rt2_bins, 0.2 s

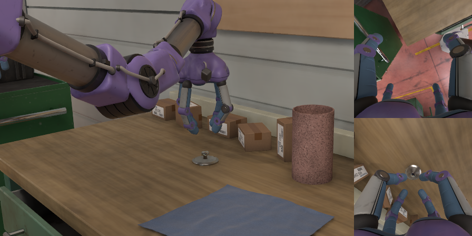R 708 -506 99, 0 0 -100, 58 82 0, 51, tips 0 -35 179, 36 0 179, 0 35 179, -36 0 179. L 793 140 233, 0 0 -100, -46 -89 0, 195, tips 0 110 179, 110 0 179, 0 -110 179, -110 0 179. Camera -553 -622 452, 96 14 -26, 13 -99 -5

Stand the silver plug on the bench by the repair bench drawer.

0 127 128 110 128 128 126 198 128 130 128 126 128 128 128 126 128 130 128 128 128 128 128 128 128 128 0 128 128 128 128 128 128 128 128 128 128 128 128
